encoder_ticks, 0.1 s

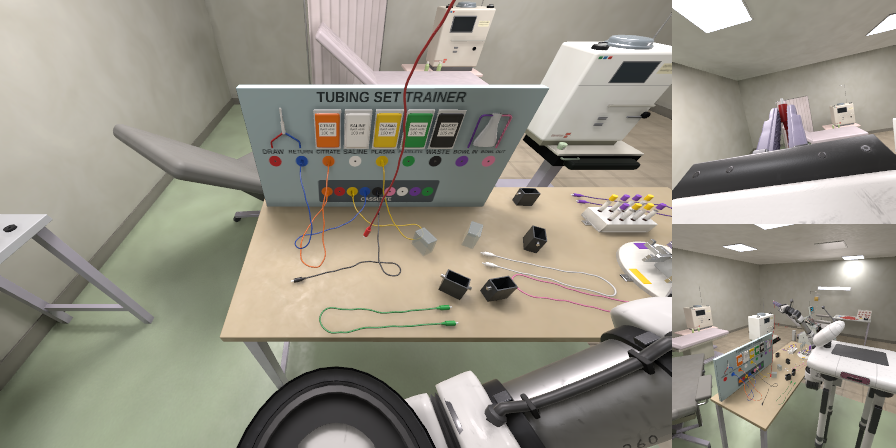R joints 78 110 -30 94 -118 46 37, 690 -183 844, 93 1 37, 1 -100 2, 11. Torso joints 681. Base. Head 0 45. Camera 251 0 625, 71 0 -71, 0 -100 0
2941,3302,1702,3114,710,2573,2468,11,681,0,0,2048,2048,2561

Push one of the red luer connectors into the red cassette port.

2941,3302,1702,3114,710,2573,2468,0,681,0,0,2048,2050,2560
